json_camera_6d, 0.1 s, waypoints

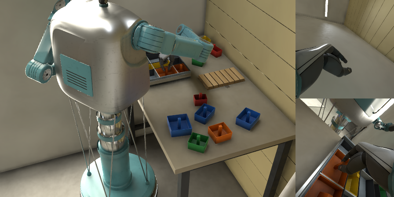R 101 -165 1869, 3 78 63, -95 21 -22, 5, tips 15 32 124, 16 59 126, 7 45 63. L -240 -413 1834, 60 -43 67, -3 83 56, 11, tips 15 -29 124, 15 -65 125, 6 -44 74. Base. Camera 1107, -3 -78 -62
{"right": {"position": [0.101, -0.165, 1.869], "rotation": [0.300, 0.594, -0.747, -0.954, 0.209, -0.216], "gripper": 0.005, "thumb": [0.015, 0.032, 0.124], "index": [0.016, 0.059, 0.126], "middle": [0.007, 0.045, 0.063]}, "left": {"position": [-0.240, -0.413, 1.834], "rotation": [0.800, 0.352, -0.486, -0.028, 0.831, 0.555], "gripper": 0.011, "thumb": [0.015, -0.029, 0.124], "index": [0.015, -0.065, 0.125], "middle": [0.006, -0.044, 0.074]}, "base": [0.000, 0.000, 0.000]}

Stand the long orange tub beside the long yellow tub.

{"right": {"position": [0.101, -0.164, 1.869], "rotation": [0.300, 0.594, -0.747, -0.954, 0.210, -0.216], "gripper": 0.009, "thumb": [0.015, 0.029, 0.124], "index": [0.015, 0.064, 0.126], "middle": [0.007, 0.045, 0.064]}, "left": {"position": [-0.240, -0.413, 1.834], "rotation": [0.800, 0.352, -0.486, -0.029, 0.831, 0.555], "gripper": 0.011, "thumb": [0.015, -0.029, 0.124], "index": [0.015, -0.066, 0.125], "middle": [0.006, -0.044, 0.074]}, "base": [0.000, 0.000, 0.000]}
